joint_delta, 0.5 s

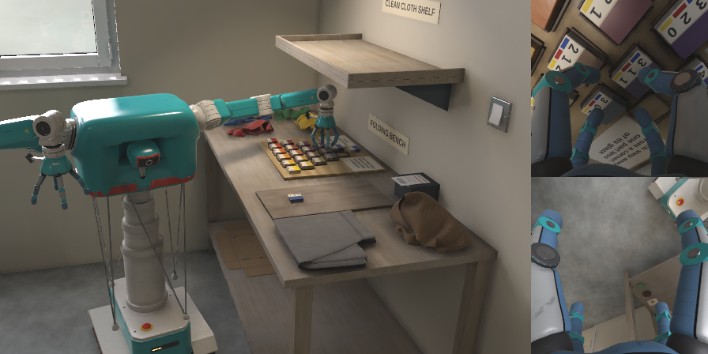R joints 87 80 -56 112 108 -102 -35, 419 -317 956, 0 1 -100, 0 100 1, 126, tips 0 -73 123, 72 0 123, 0 72 123, -72 0 123. L joints -46 72 67 80 -99 106 125, 123 767 867, 0 0 -100, -95 30 0, 53, tips 0 33 123, 33 0 123, 0 -34 123, -33 0 123. Torso joints 299. Base. Camera 1997 -448 1623, -83 41 -38, 44 90 1

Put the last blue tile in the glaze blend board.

R496499498501497504499500 L510553442656577468509501t500500500i499500500m500499500r500500500 T503 B500500500
